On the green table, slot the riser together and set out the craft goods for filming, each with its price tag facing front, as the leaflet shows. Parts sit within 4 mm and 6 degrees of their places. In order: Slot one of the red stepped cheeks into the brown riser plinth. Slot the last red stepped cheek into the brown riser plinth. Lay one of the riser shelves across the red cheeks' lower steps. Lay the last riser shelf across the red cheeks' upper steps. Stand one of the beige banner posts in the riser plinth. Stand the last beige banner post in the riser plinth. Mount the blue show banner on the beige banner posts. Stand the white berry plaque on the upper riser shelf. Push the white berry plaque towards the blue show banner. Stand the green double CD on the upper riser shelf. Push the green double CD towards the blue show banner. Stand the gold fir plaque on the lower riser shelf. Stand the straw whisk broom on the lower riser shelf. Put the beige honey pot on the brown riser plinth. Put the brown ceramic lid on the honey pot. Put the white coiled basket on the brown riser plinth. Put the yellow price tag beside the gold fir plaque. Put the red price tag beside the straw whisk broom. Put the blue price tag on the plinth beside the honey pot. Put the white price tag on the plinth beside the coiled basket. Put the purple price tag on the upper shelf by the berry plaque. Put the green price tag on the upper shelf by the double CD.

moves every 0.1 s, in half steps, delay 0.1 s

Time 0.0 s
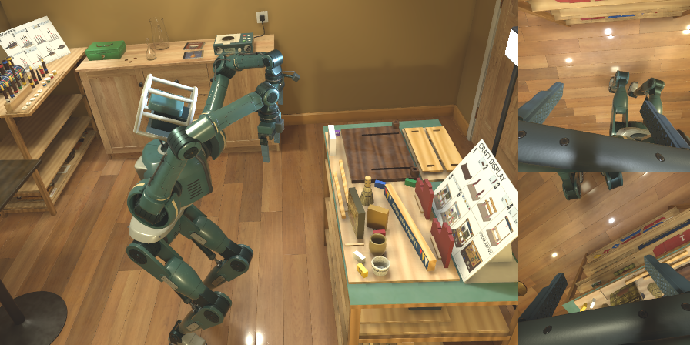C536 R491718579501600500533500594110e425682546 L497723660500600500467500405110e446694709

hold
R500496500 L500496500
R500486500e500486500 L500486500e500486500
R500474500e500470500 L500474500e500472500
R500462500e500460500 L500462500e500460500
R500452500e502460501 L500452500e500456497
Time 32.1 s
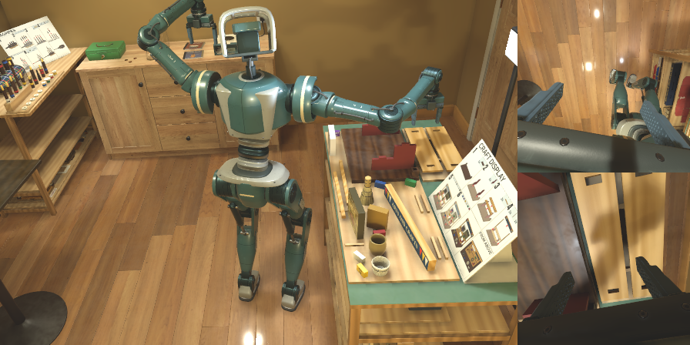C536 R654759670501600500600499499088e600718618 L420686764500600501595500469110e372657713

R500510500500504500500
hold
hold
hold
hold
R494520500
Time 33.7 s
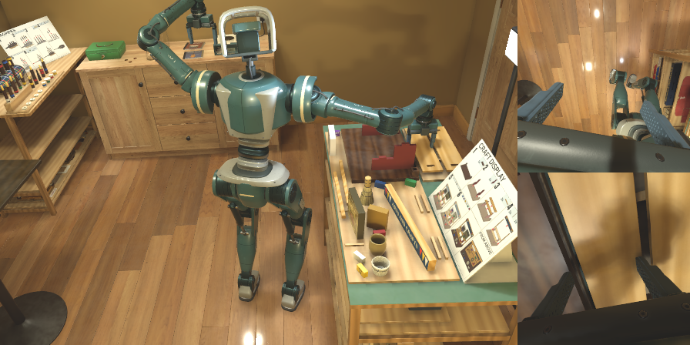C536 R652788670501600500600499495088e599720617 L420686764500600500595500469110e372657713

R496508499
R493506499
R492506501
R493500499
R497492497
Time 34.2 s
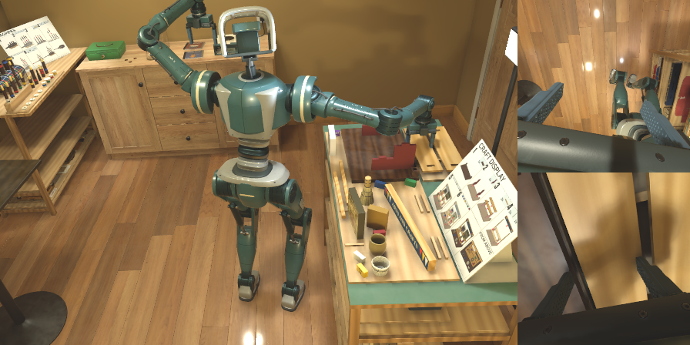C536 R651788671502600500600498495088e599720616 L419686764500600500595500469110e372657713

R511486499
R521482500
R517488501
hold
hold
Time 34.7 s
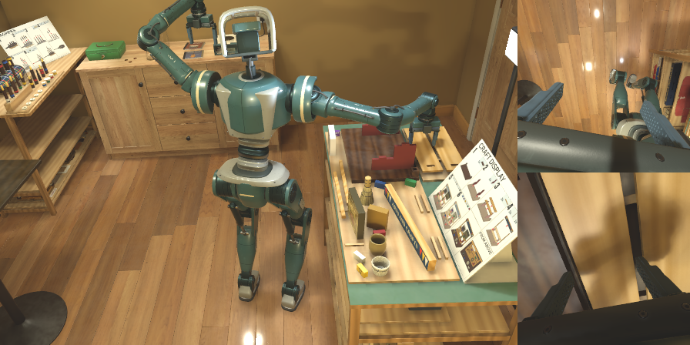C536 R654785670501600500600499495088e600719617 L420686764500600500595500469110e372657713

hold
R501516498500498500500
R504530498500496500500
R504532498
R501524498
R498514499
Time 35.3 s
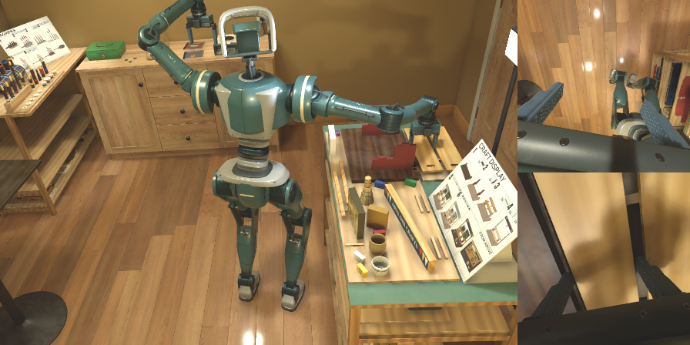C536 R654790670501600500600499497088e601718619 L420686764500600500595500469110e372657713

hold
hold
R500498500500500500487
hold
R500500500
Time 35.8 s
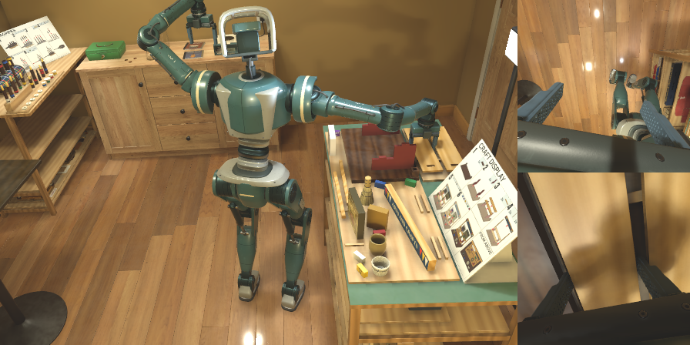C536 R654792670501600500600499497083e601718619 L420686764500600500595500469110e372657713

hold
hold
R500500500500500500490
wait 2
R502474501
R500446503
R503418508
R505400515e502500504
